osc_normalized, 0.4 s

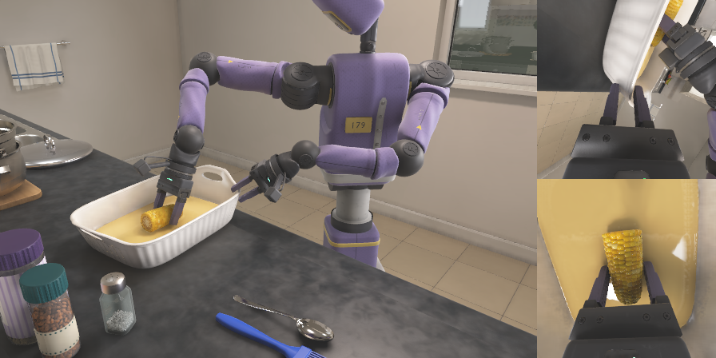R 218 -487 943, 30 -33 -89, -63 -78 8, 47. L 177 -319 975, -14 -83 -55, -8 -54 84, 20. Camera 1047 -295 1366, -92 5 -38, 5 100 -1

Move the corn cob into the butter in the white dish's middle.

[-0.002, 0.002, 0.010, 0.000, 0.000, 0.000, -1.00, 0.002, 0.001, 0.001, -0.003, -0.008, -0.008, -0.18]
